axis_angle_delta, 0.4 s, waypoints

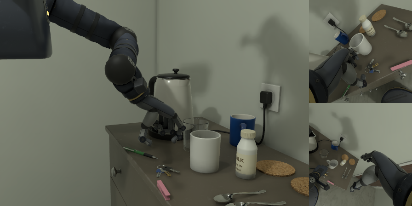R 385 -215 1461, 0 0 -100, 100 0 0, 96, tips 15 -12 123, 21 106 124, 4 106 125, -13 107 122, -28 104 102. L 388 -91 1022, 0 0 -100, -100 0 0, 35, tips 15 -12 111, 15 -81 112, 6 -43 74, -10 -40 66, -21 -39 60. Camera 107 -774 1277, 35 92 -19, 93 -36 0

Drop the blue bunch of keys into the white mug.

right position: 0.0 0.0 0.0
left position: 0.3 -1.6 -4.5; rotation: -0.09 -0.71 -0.70 0.8; gripper: 3.5; thumb: 0.0 0.0 0.0; index: 0.0 0.0 0.0; middle: 0.0 -0.1 0.0; ring: 0.1 0.0 0.1; little: 0.1 0.0 0.0
